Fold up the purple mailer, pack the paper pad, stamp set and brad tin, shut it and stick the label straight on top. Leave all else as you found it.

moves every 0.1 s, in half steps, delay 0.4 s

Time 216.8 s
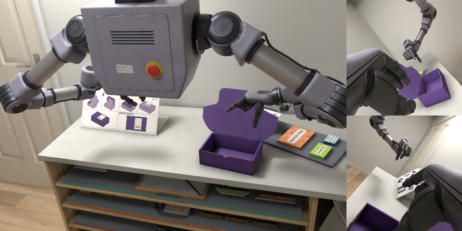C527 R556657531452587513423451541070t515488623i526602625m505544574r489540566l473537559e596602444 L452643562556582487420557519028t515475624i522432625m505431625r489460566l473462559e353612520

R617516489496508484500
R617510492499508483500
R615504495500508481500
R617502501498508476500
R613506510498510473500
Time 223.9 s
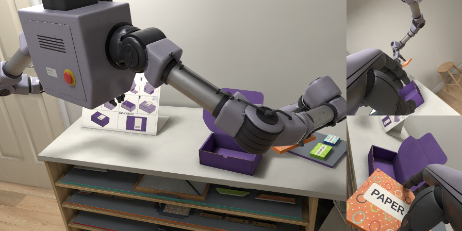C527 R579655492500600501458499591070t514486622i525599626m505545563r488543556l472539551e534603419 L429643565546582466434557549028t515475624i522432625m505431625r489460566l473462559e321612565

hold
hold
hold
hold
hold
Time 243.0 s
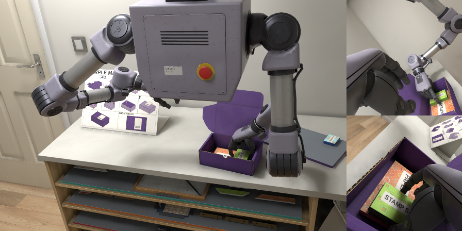C527 R551700534500600500411500546043t515507625i524585626m505544566r488541558l472539553e565646449 L486643550556582486421557520028t515475624i522432625m505431625r489460566l473462559e387612509

R500478500i500501500l500499502
R500452500i500498500
R508422498i500497500
R523404493503500499500i500497500
R556420478505502499500
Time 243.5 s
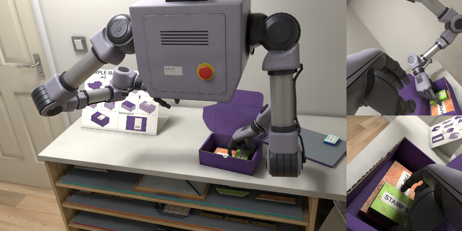C527 R551700534500600500411500546045t515507625i524590626m505543573r489540565l473538559e565646449 L486643550556582486421557520028t515475624i522432625m505431625r489460566l473462559e387612509

R587450461505504499500
R604462456503508502500
R613460461502510504500
R615464481501510503500
R617470501500512500500
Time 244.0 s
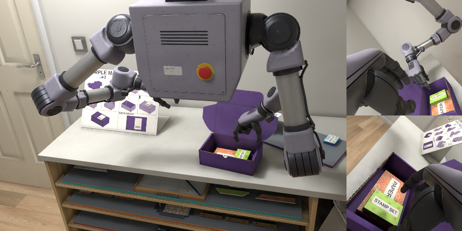C527 R562679530501600503412499547043t515507625i524586625m505543574r489541566l473537559e585641442 L486643550556582486421557520028t515475624i522432625m505431625r489460566l473462559e387612509

R617484520498512496500
R618496532498512492500
R617504539499512490500
R619508540500512488500
R618510537500510488500
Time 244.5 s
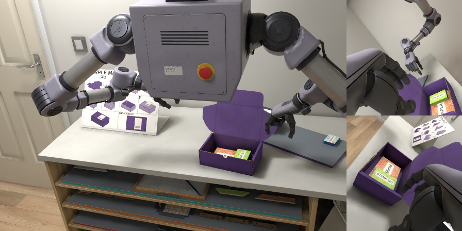C527 R592671527500600503417499555043t515507625i524586626m505543574r489541566l473537559e624614437 L487643550556582486421558520028t515475624i522432625m505431625r489460566l473462559e387612509

R617510534499510490500
R618510532500510493500
R623510533500508496500
R620512533500508500500
R619514535500508504500
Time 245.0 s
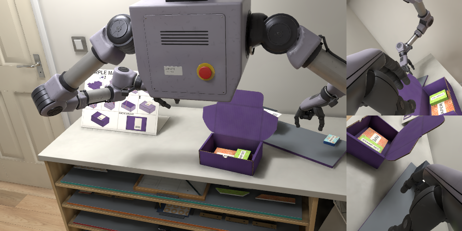C527 R622672537508600502422505563043t515507625i524586626m505543574r489541566l473537559e630612446 L486643550556582486421557520028t515475624i522432625m505431625r489460566l473462559e387612509

R605510538503504514500
R592506542508500521500
R563504536508500521500
R531502521504500512500
hold
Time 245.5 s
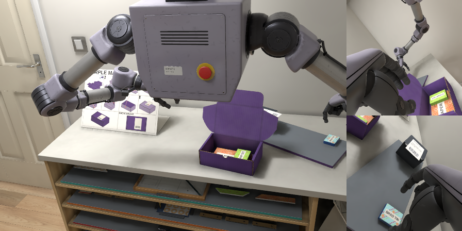C527 R652675546503600502426501567043t515507625i524586626m505543574r489541566l473537559e631618465 L486643550556582487421557520028t515475624i522432625m505431625r489460566l473462559e387612509

hold
hold
R480530506
R459558510
R449574511500498500500
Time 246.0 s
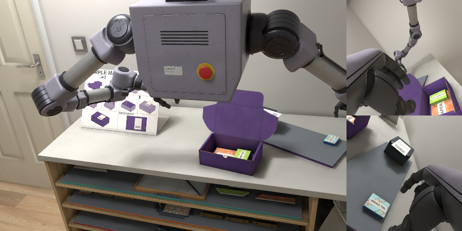C527 R660675551493600506426491567043t515507625i524586626m505543574r489541566l473537559e631617479 L486643550556582486421557520028t515475624i522432625m505431625r489460566l473462559e387612509

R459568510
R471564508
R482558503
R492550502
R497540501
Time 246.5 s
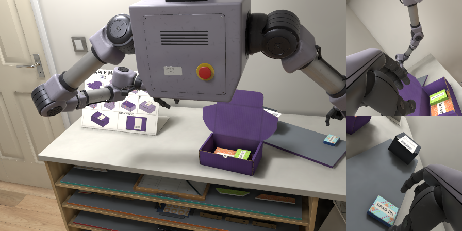C527 R652689553493600505426491567043t515507625i524586626m505543574r489541566l473537559e626624480 L486643550556582486421557520028t515475624i522432625m505431625r489460566l473462559e387612509

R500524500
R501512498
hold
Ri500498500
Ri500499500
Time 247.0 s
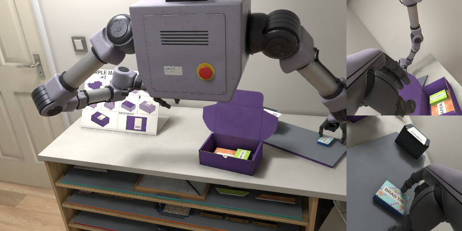C527 R649700554493600506426491566044t515507625i524588625m505543574r489541566l473537559e622626485 L486643550556582486421557520028t515475624i522432625m505431625r489460566l473462559e387612509

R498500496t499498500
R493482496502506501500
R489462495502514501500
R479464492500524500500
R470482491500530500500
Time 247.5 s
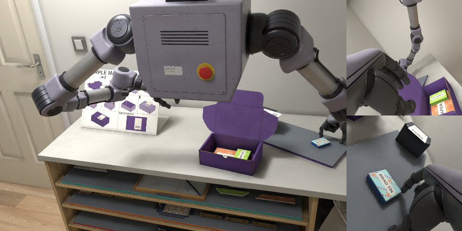C527 R649700553494600505426492567042t515508625i524586625m505543574r489541566l473537559e622626485 L486643550556582486421557520028t515475624i522432625m505431625r489460566l473462559e387612509

R467496489500534500500t500501500
R469498490500534500500
R469504490500534500500
R469512490500532500500
R476528493500522500500
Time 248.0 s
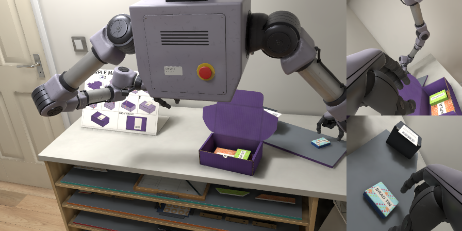C527 R643694551496600506442493581043t515506625i524586625m505543574r489541566l473537559e621628467 L486643550556582486421557520028t515475624i522432625m505431625r489460566l473462559e387612509

R489536498502510501500
R497526501
R498510499
hold
Rt500499500
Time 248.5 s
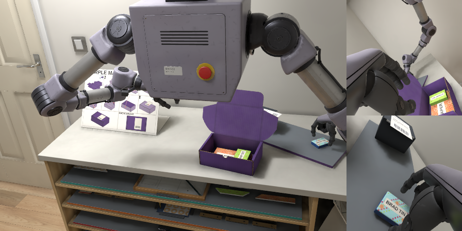C527 R637699550497600506462493592042t515507625i524586625m505543574r489541566l473537559e617630458 L486643550556582486421557520028t515475624i522432625m505431625r489460566l473462559e387612509

Ri500498500
Rt500503500i499494500
Rt500506500i499491500
Rt500510500i499490500
Rt500509500i499490500
Rt500508500i499495500
